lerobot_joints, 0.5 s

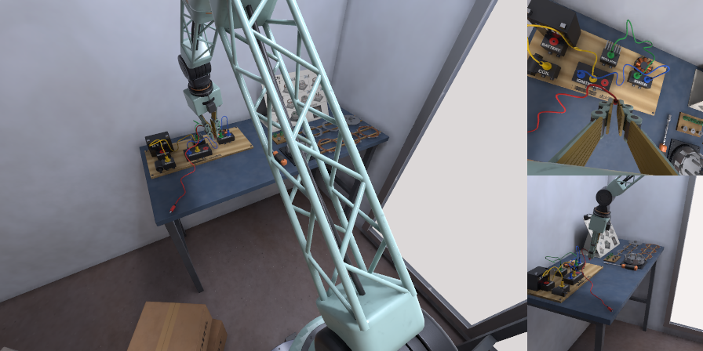R joints 0 45 87 -11 36 -3, 977 -36 157, 22 -11 -97, 18 -97 16, 10. Torso joints 149. Base. Camera 53 172 744, 65 -33 -68, -45 -89 0
{"j1.pos": -0.2, "j2.pos": 45.0, "j3.pos": 86.8, "j4.pos": -11.3, "j5.pos": 35.7, "j6.pos": -2.9, "grip.pos": 6, "t1.pos": 149.2, "forward.pos": 0.0, "left.pos": 0.0, "turn_left.pos": 0.0}

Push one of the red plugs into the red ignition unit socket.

{"j1.pos": 0.2, "j2.pos": 47.1, "j3.pos": 90.4, "j4.pos": 1.1, "j5.pos": 19.5, "j6.pos": -1.4, "grip.pos": 0, "t1.pos": 149.2, "forward.pos": 0.0, "left.pos": 0.0, "turn_left.pos": 0.0}
